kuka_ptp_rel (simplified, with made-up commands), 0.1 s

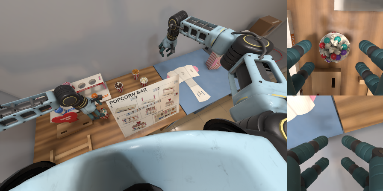R joints 86 39 -91 63 -98 72 122, 648 -290 240, 26 -1 -97, 11 99 2, 17, tips 19 -17 131, 19 17 131, -19 17 131, -19 -17 131. L joints 78 68 -105 125 74 -62 72, 367 206 133, 3 -17 -99, -98 -21 0, 64, tips 19 40 131, 19 -40 131, -19 -40 131, -19 40 131. Torso joints 804. Base. Head -13 62. Camera 117 -14 685, 46 -11 -88, -22 -97 0

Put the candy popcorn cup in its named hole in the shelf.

R: PTP_REL {A1 0.01, A2 0.05, A3 0.00, A4 0.09, A5 -0.01, A6 0.00, A7 0.04}
R: GRIP(17.8)
L: PTP_REL {A1 -1.49, A2 -0.99, A3 -0.39, A4 -1.51, A5 -1.26, A6 1.39, A7 0.19}
L: GRIP(64.8)
